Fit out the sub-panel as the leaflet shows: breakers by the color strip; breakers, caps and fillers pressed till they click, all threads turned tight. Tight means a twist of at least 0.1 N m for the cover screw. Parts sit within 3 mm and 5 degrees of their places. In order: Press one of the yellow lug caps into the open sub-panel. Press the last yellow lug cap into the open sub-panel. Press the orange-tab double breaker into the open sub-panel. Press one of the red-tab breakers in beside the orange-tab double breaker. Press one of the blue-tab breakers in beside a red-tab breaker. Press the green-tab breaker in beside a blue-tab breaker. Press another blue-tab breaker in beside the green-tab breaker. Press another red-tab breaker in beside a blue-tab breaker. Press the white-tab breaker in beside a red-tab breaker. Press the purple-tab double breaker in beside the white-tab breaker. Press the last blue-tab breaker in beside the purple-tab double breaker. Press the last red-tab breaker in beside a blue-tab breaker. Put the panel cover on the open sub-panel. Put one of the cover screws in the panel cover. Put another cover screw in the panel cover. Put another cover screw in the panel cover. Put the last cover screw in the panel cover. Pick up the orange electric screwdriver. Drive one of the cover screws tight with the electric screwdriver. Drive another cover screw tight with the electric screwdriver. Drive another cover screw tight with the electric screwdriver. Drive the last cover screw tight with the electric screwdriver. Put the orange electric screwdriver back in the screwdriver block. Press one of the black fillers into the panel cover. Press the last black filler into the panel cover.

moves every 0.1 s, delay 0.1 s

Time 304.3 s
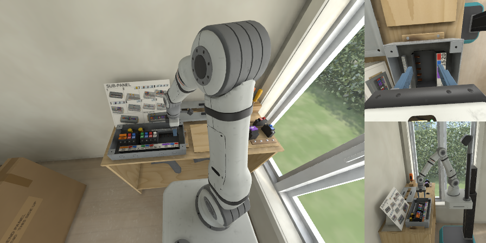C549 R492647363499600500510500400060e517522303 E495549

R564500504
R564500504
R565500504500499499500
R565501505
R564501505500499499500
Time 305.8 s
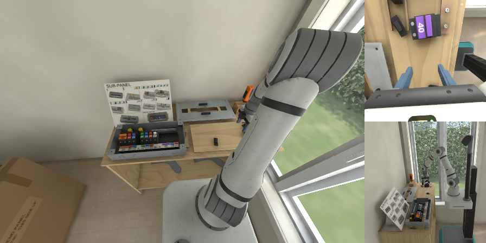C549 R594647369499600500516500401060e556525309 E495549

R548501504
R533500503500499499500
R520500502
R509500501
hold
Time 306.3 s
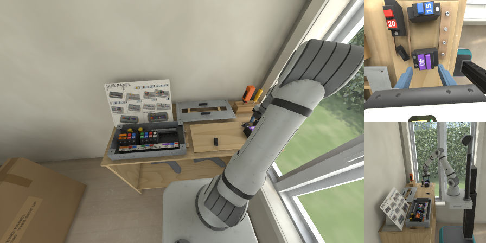C549 R613647370500600500518500402060e567531312 E495549

hold
hold
R501505500500499500495
R502511499500498500500
R502517499500498500500
R501520500500498500500
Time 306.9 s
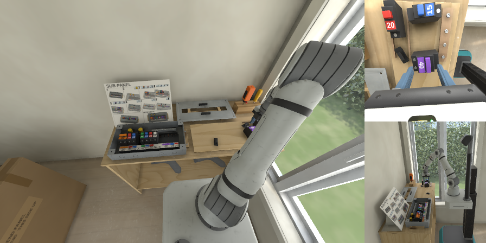C549 R614650370500600500519500402055e568532313 E495549

R500518500
R500514500
R500507500
hold
hold
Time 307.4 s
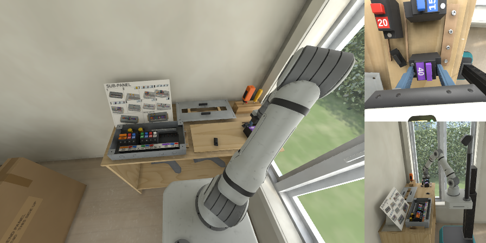C549 R614658370500600500521500402055e571535317 E495549

R500499500500500500478
hold
R500500500
hold
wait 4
R499494500
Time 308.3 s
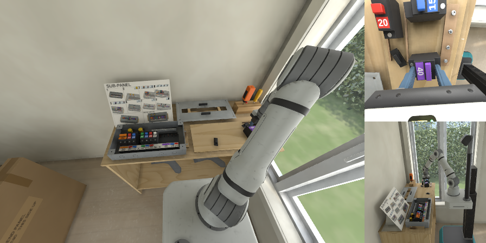C549 R614657370500600500521500402045e571535317 E495549

R498485499500501500500
R493471499500505500500
R484461499500511500500
R468462498500521500500
R454469497500531500500
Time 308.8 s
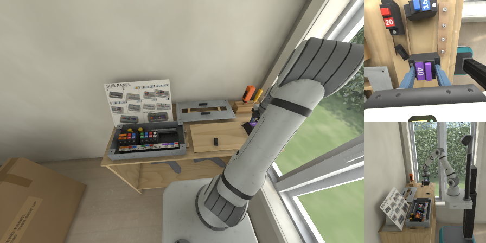C549 R606643370500600500504500400045e562528309 E495549

R446481496500536500500
R444491496500537500500
R444498496500537500500
R444500496500537500500
R445500496500537500500
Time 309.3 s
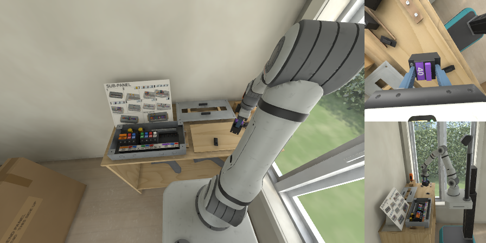C549 R580638368501600500447501415045e550522302 E495549

R445499496500538500500
R444499496500538501500
R444500496500537501500
R444500496500537500500
R445499497500538500500
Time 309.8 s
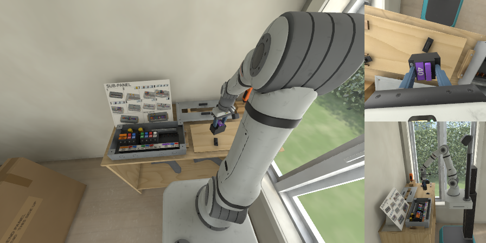C549 R551638366500600500405501468045e539519297 E495549

R444499497500538500500
R445500497500537501500
R444500497500537501500
R444500497500537500500
R444499497500537500500
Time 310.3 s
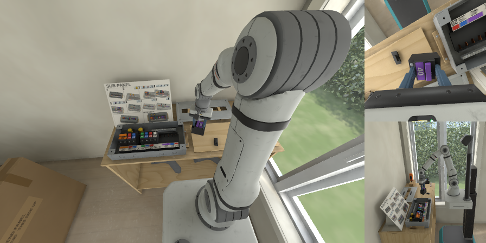C549 R521638365500600500407500536045e531518295 E495549

R444500497501538500500
R444500497501538501500
R444500497500537501500
R444500498500537500500
R446503498500536500500
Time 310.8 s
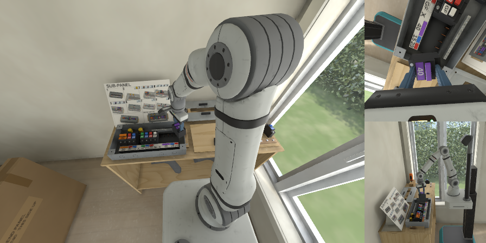C549 R492638363500600500450500587045e522519297 E495549

R453512498501531501500
R464522498501524501500
R480523499500514500500
R492518501500506500500
R498509501
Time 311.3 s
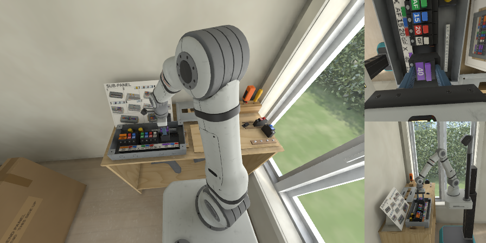C549 R473647362501600500491500600045e511524304 E495549

hold
hold
hold
R502503500
R502506500
R502509500
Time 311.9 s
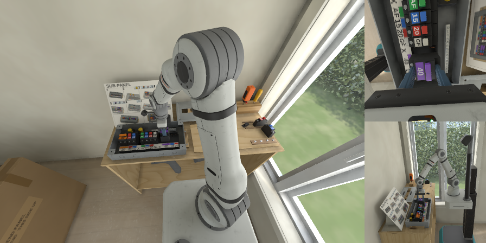C549 R473649362500600500492500600045e510525306 E495549

R501510500
R501511500
R500511500
R500511499
R500510500
